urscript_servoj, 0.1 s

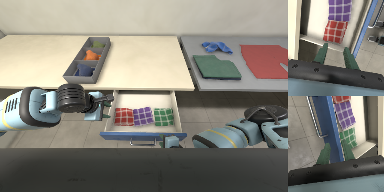R joints 81 32 -120 141 -1 -92 25, 293 -88 809, 60 20 -78, 79 0 61, 32. L joints 74 54 -67 133 55 -81 -18, 405 176 895, 29 -21 -94, -96 -1 -29, 43. Torso joints 448. Base. Head 0 54. Camera 163 0 1353, 59 0 -81, 0 -100 0
servoj([1.4078, 0.5588, -2.0874, 2.4542, -0.0118, -1.6124, 0.4367]) # right
rq_move(180) # right
servoj([1.2886, 0.9352, -1.1757, 2.3202, 0.9662, -1.4217, -0.3082]) # left
rq_move(155) # left
set_torso([0.448])
set_base([0.000, 0.000, 0.0000])
set_head([0.0005, 0.9404])

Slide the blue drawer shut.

servoj([1.3261, 0.4852, -2.1597, 2.4092, -0.2142, -1.6899, 0.4600]) # right
servoj([1.2690, 1.0527, -1.1534, 2.3653, 0.9619, -1.3806, -0.3512]) # left
